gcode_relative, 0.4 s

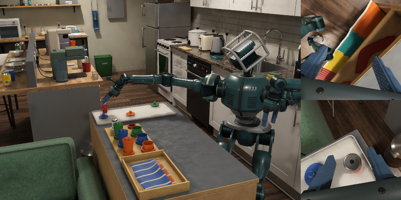R 300 -891 93, 36 -61 -70, -86 -51 0, 56. L 388 204 164, 6 -10 -99, 93 -34 9, 80. Base. Camera 1986 420 811, -82 -46 -32, -48 88 -2

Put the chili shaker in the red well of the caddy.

T1 G91 G1 X6.4 Y-8.2 Z-33.2 A0.0 B0.0 C0.0 S53.3
